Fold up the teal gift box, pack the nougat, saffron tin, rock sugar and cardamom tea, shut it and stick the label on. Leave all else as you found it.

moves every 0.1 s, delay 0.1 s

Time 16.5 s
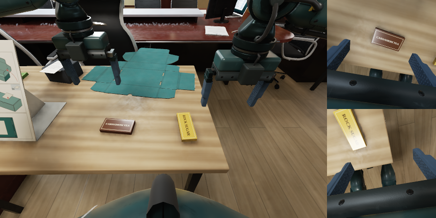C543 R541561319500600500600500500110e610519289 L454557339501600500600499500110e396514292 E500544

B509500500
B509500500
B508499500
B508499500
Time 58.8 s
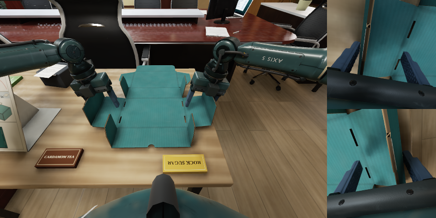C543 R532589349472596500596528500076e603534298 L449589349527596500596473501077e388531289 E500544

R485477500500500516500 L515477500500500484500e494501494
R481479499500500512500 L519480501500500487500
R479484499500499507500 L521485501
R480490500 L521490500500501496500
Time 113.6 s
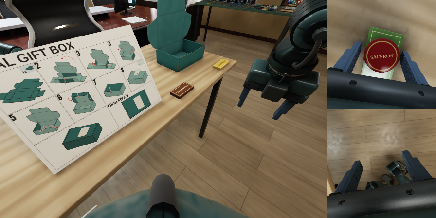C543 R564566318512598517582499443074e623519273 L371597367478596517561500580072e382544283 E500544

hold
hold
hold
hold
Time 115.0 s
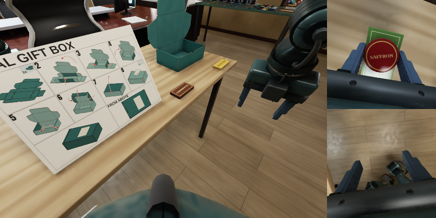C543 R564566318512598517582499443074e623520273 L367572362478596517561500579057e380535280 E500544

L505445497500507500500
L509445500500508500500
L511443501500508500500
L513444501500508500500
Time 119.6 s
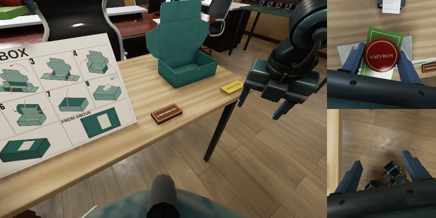C543 R564566318512598517582499443074e623519273 L412516357495596527599500517057e393505284 E500544

B524460529
B525459529
B525459529
B525458529
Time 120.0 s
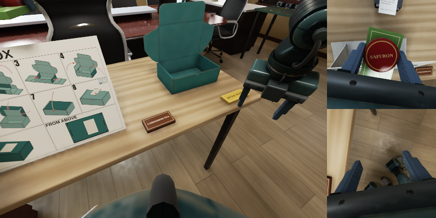C543 R563566318512598517582499443074e623519273 L412516357495596527599500517057e393505284 E500544

B525459529
B525459529
B525459529
B524460529
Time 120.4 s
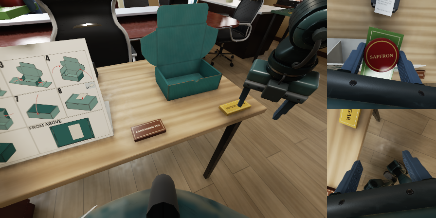C543 R563566318512598516582499443074e623519273 L412516357495596527599500517057e393505284 E500544

B524460529
B524460528
B524461527
B523461527
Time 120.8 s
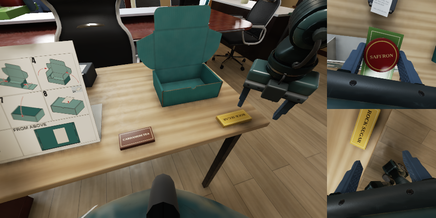C543 R563566318512598517582499443074e623519273 L412516357495596527599500517057e393505284 E500544

B523462527
B522463527
B522464526
B521465524
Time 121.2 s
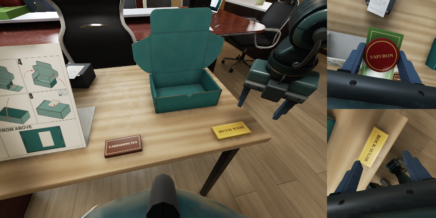C543 R563566318512598517582499443074e623519273 L412516357495596527599500517057e393505284 E500544

B520467523
B519468523
B518469522
B517471520
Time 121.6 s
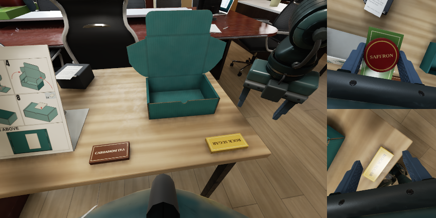C543 R564566318512598517582499443074e623519273 L412516357495596527599500517057e393505284 E500544

B516472519
B516473519
B515475518
B514478516
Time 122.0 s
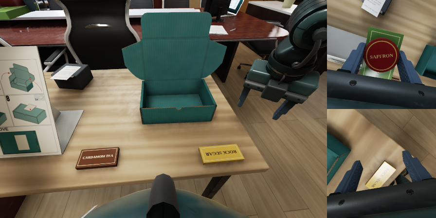C543 R563566318512598517582500443074e623519273 L412516357495596527599500517057e393505284 E500544

B512480514
B511481513
B510482512
B509485511
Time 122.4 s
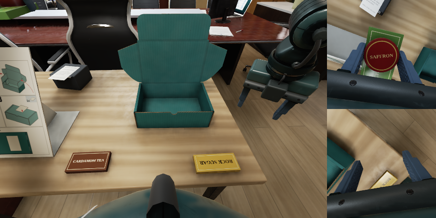C543 R563566318512598517582499443074e623519273 L412516357495596527599500517057e393505284 E500544

B507487510
B506489508
B505491506
B504493504
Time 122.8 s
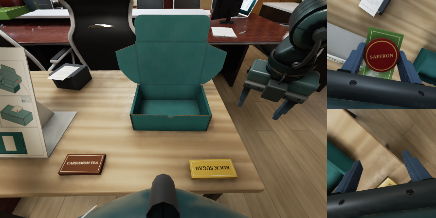C543 R563566318512598517582500443074e623519273 L412516357495596527599500517057e393505284 E500544

B503495503
hold
hold
hold
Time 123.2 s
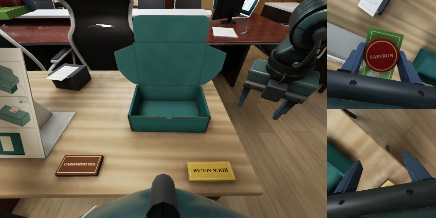C543 R563566318512598517582499443074e623519273 L412516357495596527599500517057e393505284 E500544

R497501497500502500500 L511501496500502500500e499497497
R493504495499505501500 L524503492500503500500e499495495
R489506491499508502500 L537505488500505500500e500496497
R486507489499511502500 L545508486500507499500e502499501
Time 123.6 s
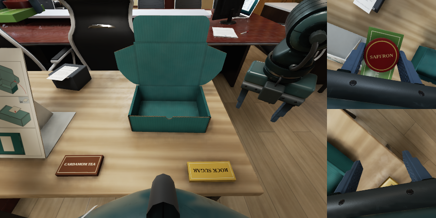C543 R561567316512598515578500437074e622519275 L421517354496596528599500513057e393504283 E500544

R483509486499513503500 L550511486500508499500e504500504
R481510484498515503500 L551516487499507499500e506501507
R479511483498516503500 L550521490499506500500e509501510
R477511483498517503500 L548526492500504500500e510503512
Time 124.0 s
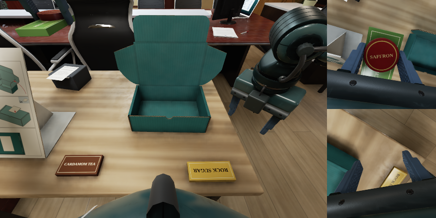C543 R553571310511599511563501422074e618518279 L441524349499596528600500503057e395504285 E500544

R478512483498517504500 L545531495e512505514
R478511483498517504500 L543534498500502499500e513506515
R478511483499516503500 L541536500e516506517
R478511483499516503500 L540536501500502500500e517507518
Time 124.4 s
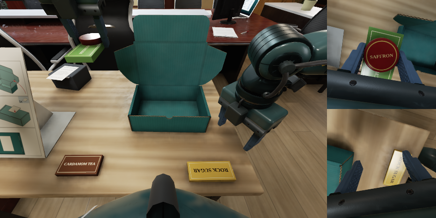C543 R543576303508599506542502409074e613516285 L460537347500596528600500500057e401506291 E500544

R477511482498517504500 L540537501500502500500e520508519
R478511483498517504500 L541537501500502500500e523513521
R479510484498516504500 L540537503
R480510485498515503500 L541536504500501499500
